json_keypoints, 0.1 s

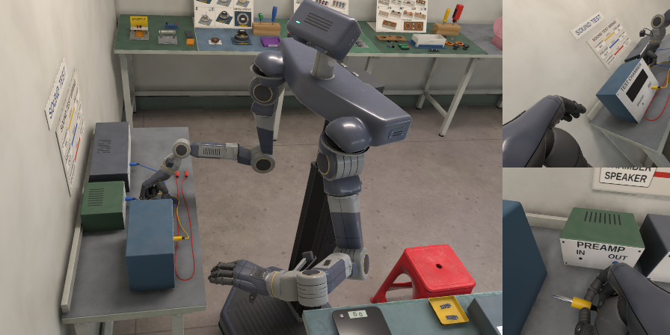R 474 -257 46, 12 50 -86, 89 -43 -13, 2, tips 18 34 106, 18 57 108, 6 45 63, -10 43 56, -22 42 51. L 421 311 256, 27 -34 -90, -56 71 -44, 96, tips 15 12 123, 21 -106 124, 4 -106 125, -13 -107 122, -28 -104 102. Base. Camera 765 918 1198, -39 -68 -62, -89 44 9
{"right": {"points": [459.9, -317.4, 148.7, 464.6, -252.2, 47.4, 484.3, -261.8, 44.6], "thumb": [17.8, 33.9, 106.3], "index": [18.3, 57.1, 108.3], "middle": [6.5, 44.9, 62.7], "ring": [-9.8, 42.9, 55.9], "little": [-21.9, 41.6, 51.2]}, "left": {"points": [388.3, 352.4, 363.7, 388.4, 352.2, 230.5, 453.1, 270.4, 281.1], "thumb": [15.0, 12.0, 123.1], "index": [21.1, -105.6, 124.2], "middle": [4.0, -106.2, 125.3], "ring": [-12.6, -106.9, 121.5], "little": [-28.2, -104.4, 102.2]}, "base": [0.0, 0.0, 0.000]}

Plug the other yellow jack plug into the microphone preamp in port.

{"right": {"points": [456.5, -316.3, 152.0, 468.5, -249.6, 52.5, 484.8, -260.7, 49.0], "thumb": [18.0, 42.9, 102.2], "index": [19.8, 47.7, 103.4], "middle": [6.5, 45.0, 62.6], "ring": [-9.8, 43.1, 55.6], "little": [-21.6, 41.6, 51.3]}, "left": {"points": [388.3, 352.4, 363.8, 388.3, 352.2, 230.5, 453.1, 270.4, 281.1]}, "base": [-0.1, 0.0, 0.000]}
